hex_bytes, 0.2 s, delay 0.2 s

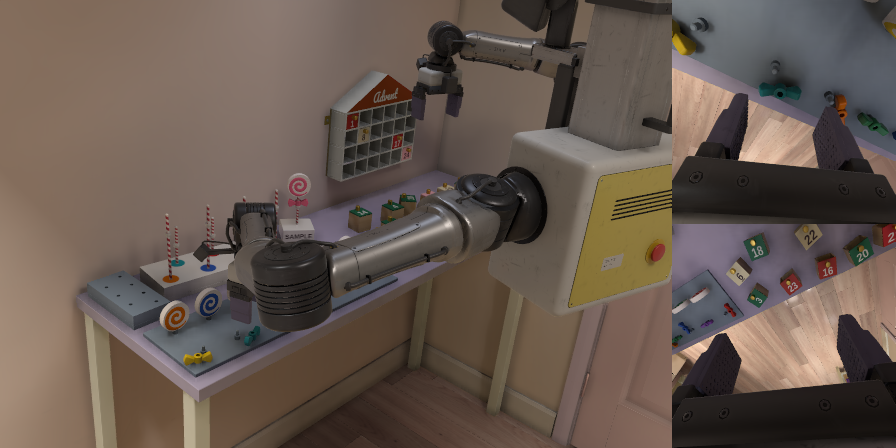R 269 416 1624, 0 100 0, 87 0 50, 94. L -109 682 1121, -1 100 1, 41 -1 91, 64. Base. Camera 764, 3 41 91, 100 -7 0

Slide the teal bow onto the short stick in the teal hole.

8008008008008008000007F97FF82580080080051B800800800
